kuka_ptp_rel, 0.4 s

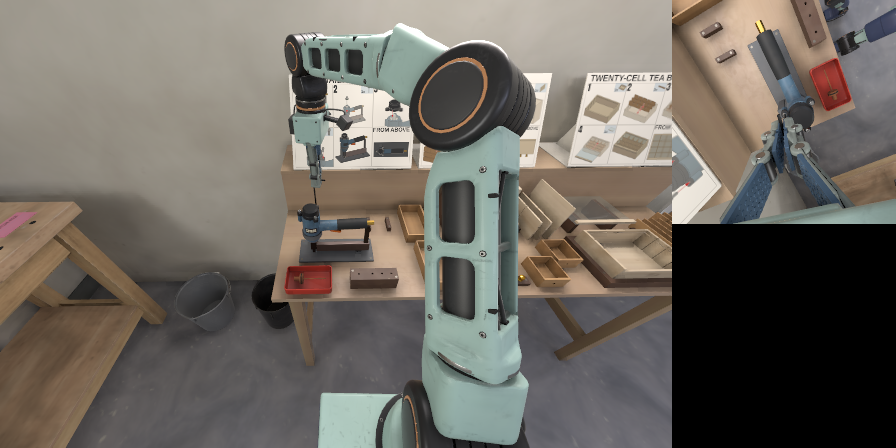R joints 5 35 44 69 -24 85 -46, 552 198 1104, 0 0 -100, -99 15 0, 3. Torso joints 331. Base. Camera 1 136 1471, 72 1 -70, 2 -100 0

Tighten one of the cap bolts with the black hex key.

PTP_REL {A1 -5.54, A2 -2.63, A3 -9.91, A4 0.54, A5 5.94, A6 -1.46, A7 42.25}
GRIP(0.0)
